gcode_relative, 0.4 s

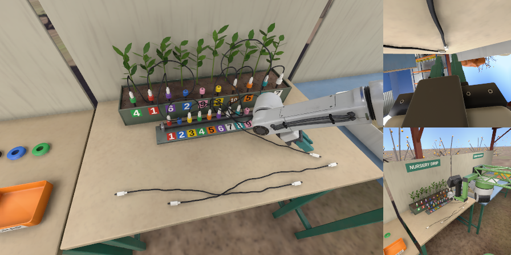R 749 -298 48, -44 -69 -57, 85 -53 0, 19. Base. Head -12 50. Camera 518 179 535, 63 -13 -77, -21 -98 0

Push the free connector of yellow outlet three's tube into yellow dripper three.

G91 G1 X-17.7 Y-28.6 Z-23.7 A0.4 B-0.6 C0.5 S19.1
